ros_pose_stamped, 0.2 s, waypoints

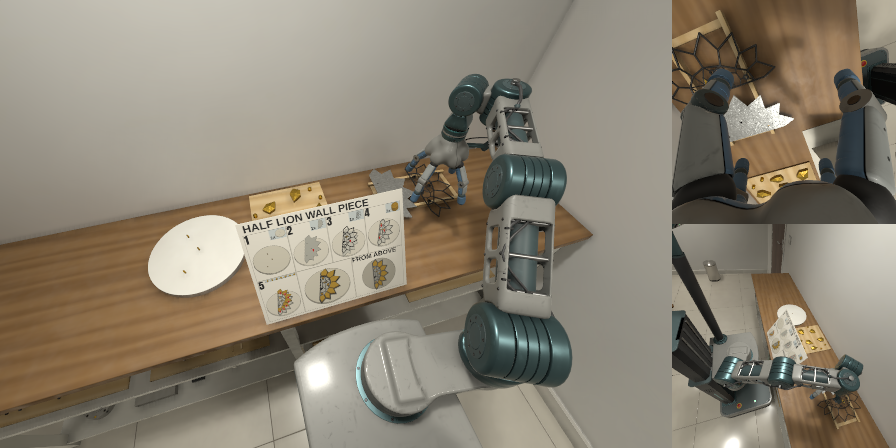R 480 -318 198, -1 0 -100, -39 92 1, 160, tips 0 -93 158, 93 0 158, 0 93 158, -93 0 158. Base. Camera 11 140 746, 59 -19 -79, -30 -95 0
pose: {position: {x: 0.4802, y: -0.3181, z: 0.1976}, orientation: {x: 0.201, y: -0.980, z: -0.003, w: 0.004}}
gripper: {position: 0.1604}
thumb: {thumb_x: 0.0000, thumb_y: -0.0933, thumb_z: 0.1575}
index: {index_x: 0.0932, index_y: 0.0000, index_z: 0.1576}
middle: {middle_x: 0.0000, middle_y: 0.0932, middle_z: 0.1576}
ring: {ring_x: -0.0932, ring_y: 0.0000, ring_z: 0.1576}
base: {forward: 0.0000, left: 0.0000, turn_left: 0.000}

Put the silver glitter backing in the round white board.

pose: {position: {x: 0.5543, y: -0.2964, z: 0.1306}, orientation: {x: 0.302, y: -0.953, z: -0.001, w: 0.001}}
thumb: {thumb_x: 0.0000, thumb_y: -0.0933, thumb_z: 0.1576}
index: {index_x: 0.0931, index_y: 0.0000, index_z: 0.1576}
middle: {middle_x: 0.0000, middle_y: 0.0931, middle_z: 0.1576}
ring: {ring_x: -0.0931, ring_y: 0.0000, ring_z: 0.1576}
base: {forward: 0.0002, left: 0.0000, turn_left: 0.000}
